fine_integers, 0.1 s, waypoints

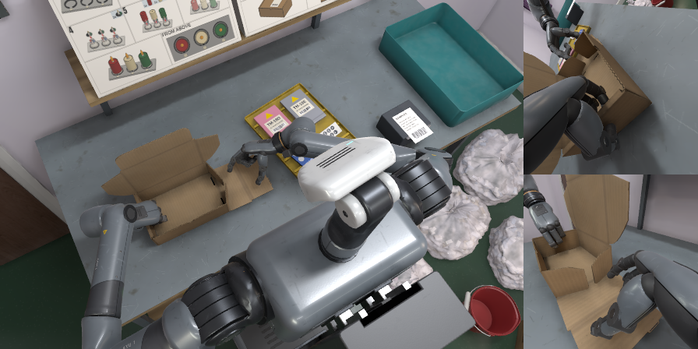R 441 -37 58, -29 55 -78, 84 54 7, 52, tips 17 0 124, 28 93 125, 6 44 75, -13 40 67. L 447 277 35, 24 4 -97, 6 100 6, 4, tips 17 -31 107, 25 -54 106, 6 -50 68, -14 -43 55. Base. Camera -56 227 1189, 37 -24 -90, -50 -87 3
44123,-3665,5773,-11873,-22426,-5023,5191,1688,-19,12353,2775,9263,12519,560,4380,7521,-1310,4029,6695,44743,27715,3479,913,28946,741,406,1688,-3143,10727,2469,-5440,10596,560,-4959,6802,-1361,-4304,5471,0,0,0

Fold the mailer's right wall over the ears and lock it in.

44556,-2345,5496,-14618,-18781,-6929,5141,1717,8,12328,2758,9257,12529,560,4397,7550,-1312,4029,6705,44726,27705,2762,877,29117,633,0,1849,-4246,10393,2480,-5135,10518,560,-4827,6776,-1361,-4309,5612,-2,0,5
